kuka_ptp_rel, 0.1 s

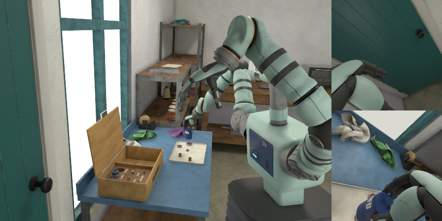R joints 30 146 -81 125 52 -20 113, 226 -623 157, -1 0 -100, 52 -85 0, 33, tips 13 15 104, 18 61 105, 3 61 105. L joints 140 79 -78 80 145 -126 78, 465 289 568, 0 0 -100, -100 0 0, 81, tips 13 10 103, 18 -89 104, 3 -90 105. Torso joints 221. Base. Camera 683 955 758, -19 -94 -28, -98 19 3

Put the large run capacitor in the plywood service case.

R: PTP_REL {A1 -1.43, A2 -0.50, A3 3.77, A4 0.47, A5 1.17, A6 -0.18, A7 -1.62}
R: GRIP(18.6)
